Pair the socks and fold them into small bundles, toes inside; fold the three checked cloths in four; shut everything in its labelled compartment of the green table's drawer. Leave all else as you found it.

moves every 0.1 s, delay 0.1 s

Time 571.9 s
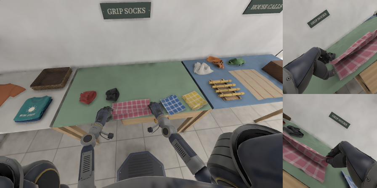C552 R516659344472572564479431569000t515543624i522552626m506549626r488547621l472549609e572626226 L443660330513581558492559419032t515477625i521430626m504430625r487429622l473427609e457626208

hold
hold
Li499500499
hold
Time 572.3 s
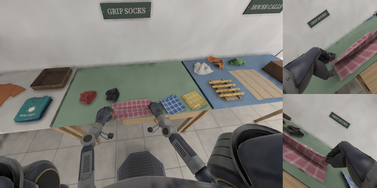C552 R516659344472572564479431569000t515543624i522552626m506549626r488547621l472549609e572626226 L443660330513581558492559419032t515477625i521430626m504430626r487429622l473427609e457626208

R500500499 L500500499
R500502497501500500500 L500501498
R501505496502500500500 L500503496i500501500m501500499
R502507494502501500500 L501504495
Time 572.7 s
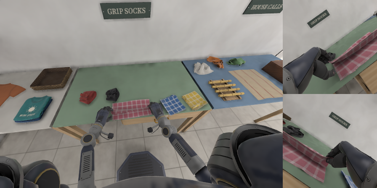C552 R516659343472572564479430569000t515543624i522552626m506549626r488547621l472549609e573626226 L444660329513581558492559419032t515477625i521430625m504430626r487429622l473427609e457626207

R502508493502501500500 L501505494
R501509493502500500500 L501506493m500499500
R501509493503500500500 L501506493i500501501
R502508493 L501505494
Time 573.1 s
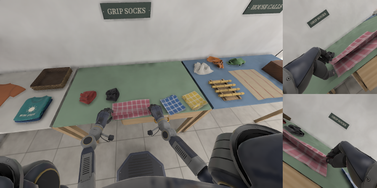C552 R516663341472570566479428567000t515543624i522552626m506549626r488547621l472549609e576625227 L444663327513581558492559419032t515477625i521430625m504430625r487429622l473427609e458625206

R501508493502500500500 L500505495
R500506494502500500500 L500504495
R500504496 L500503496
R500502498
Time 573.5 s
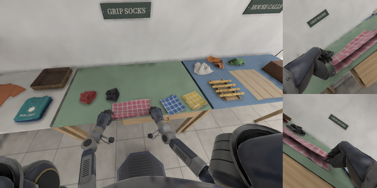C552 R517666338473567569479426564000t515543624i522552626m506549626r488547621l472549609e578624227 L444665325513581558492559419032t515477625i521430626m504430625r487429622l473427609e458625205

L500500499i499501499
Lm499499501
hold
hold
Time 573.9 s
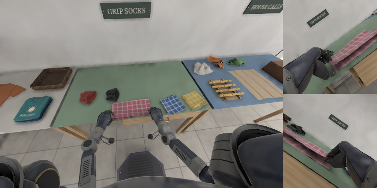C552 R517667338473567569479426564000t515543624i522552626m506549626r488547621l472549609e578624227 L444665325513581558492559419032t515477625i521430625m504430625r487429622l473427609e458625204

hold
Li500501500
Lm501491500r500489500l503497500
Lr501488501
Lm501490501r500488501l502497500
